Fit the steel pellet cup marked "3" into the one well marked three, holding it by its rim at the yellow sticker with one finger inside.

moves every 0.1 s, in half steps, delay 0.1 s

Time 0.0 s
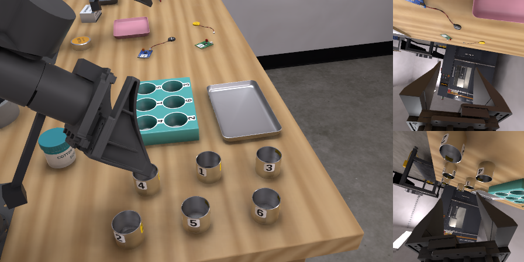C540 R477585336579558520452539579075 L471589487584554498504497600075

hold
R509500504498496501500
R523498508494490506500
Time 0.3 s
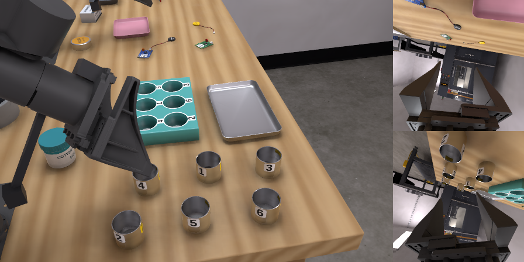C540 R478586336579558519452539578075 L471589487584554498504497600075

R541494517489482506500
R557488522486476508493
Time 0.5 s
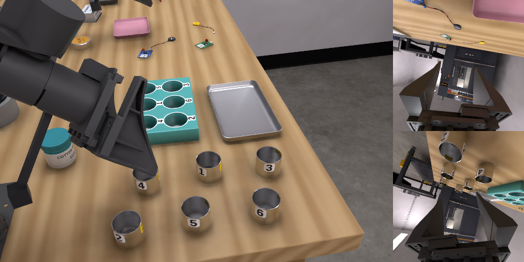C540 R480587337576561521447540575075 L471589487584554498504497600075

R563492525485472510500
R562496528484468513493
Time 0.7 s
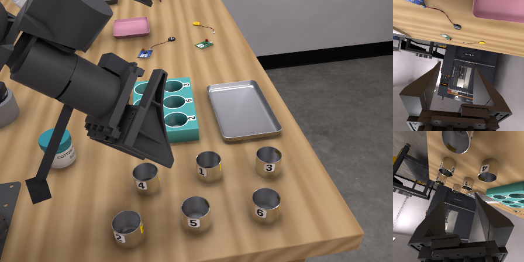C540 R485586339572565524440541568068 L471589487584554498504497600075

R559498530482468514500
R559500530482468514492
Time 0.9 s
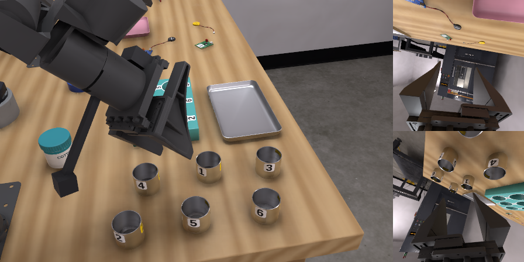C540 R491586342566569528431542559061 L471589487584554498504497600075

R556504529483470516500
R553506531484470517491
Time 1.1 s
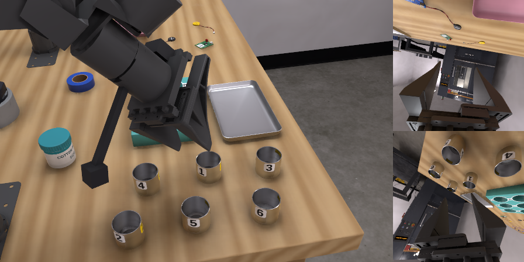C540 R498586345561574530424543549053 L471589487584554498504497600075

R553508531483468518500
R552508529482468517492
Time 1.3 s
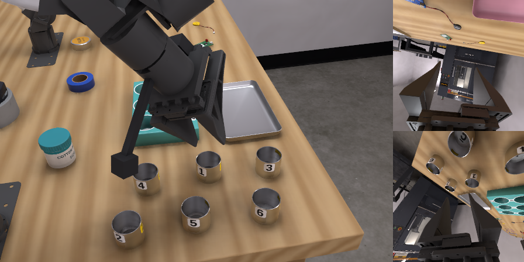C540 R503587348554578531418541539044 L471589487584554498504497600075

R550510526482468517500
R547512525483470518493
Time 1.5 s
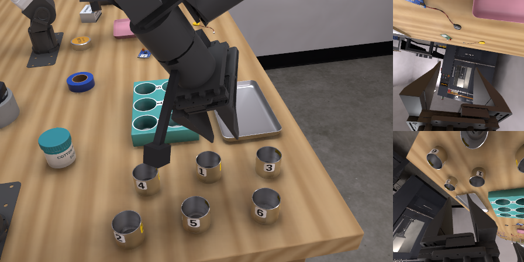C540 R509588350547583531412539528036 L471589487584554498504497600075

R547514525483470518500
R544512524482470517495
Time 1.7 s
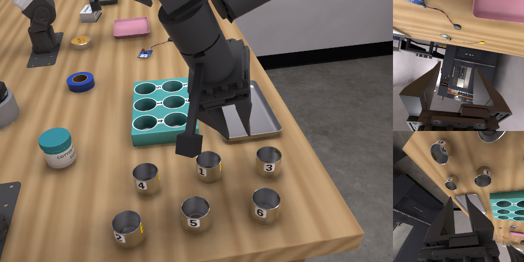C540 R514589352539587530408536517029 L471589487584554498504497600075

R541514521482468517500
R539516518482470517500
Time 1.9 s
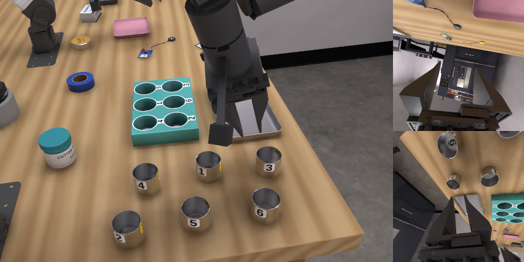C540 R518589354532590528405532505024 L471589487584554498504497600075

R537520514482470517500
R533520514482470517500
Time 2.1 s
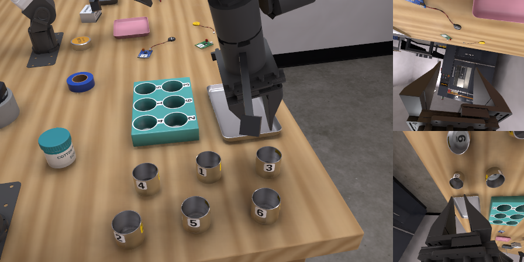C540 R522591356525593526404528494024 L471589487584554498504497600075

R527520513482470517500
R524522512482470517497
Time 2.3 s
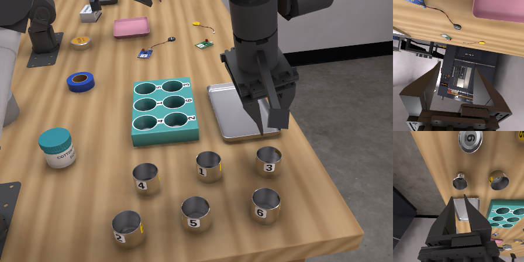C540 R526592357518596523404522483024 L471589487584554498504497600075

R521522509482472514500
R513522507484476513500
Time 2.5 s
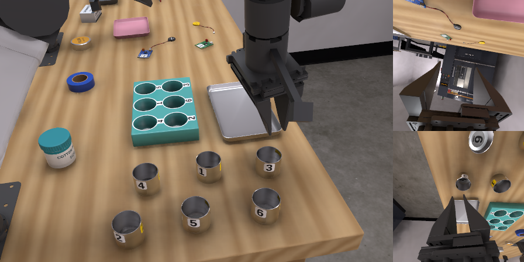C540 R528594358512598519405517472021 L471589487584554498504497600075

R506516503488482511500
R504514503490488507500
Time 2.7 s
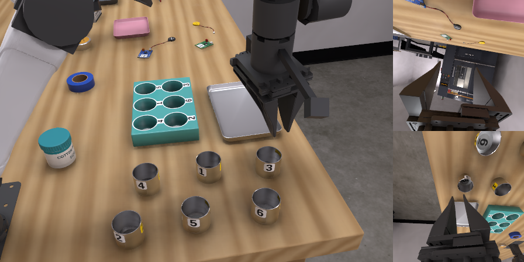C540 R529595359507599515407512465021 L471589487584554498504497600075

R503510501
hold
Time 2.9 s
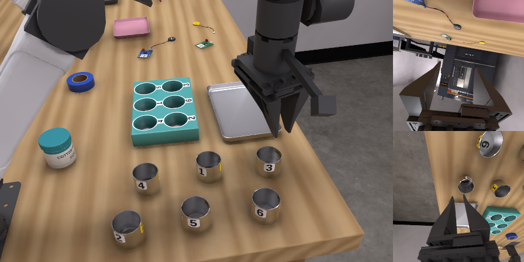C540 R530596359505599513408510462021 L471589487584554498504497600075

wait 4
R501518497499500503500
R502530492501500502500
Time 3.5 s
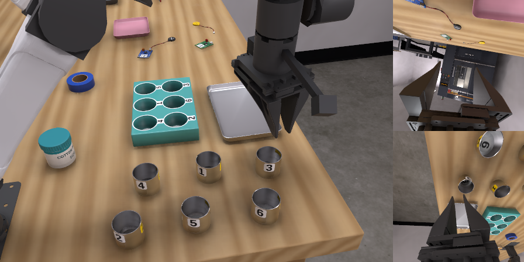C540 R530596358505599513408510462021 L471589487584554498504497600075

R501544493502500504500
R497550490
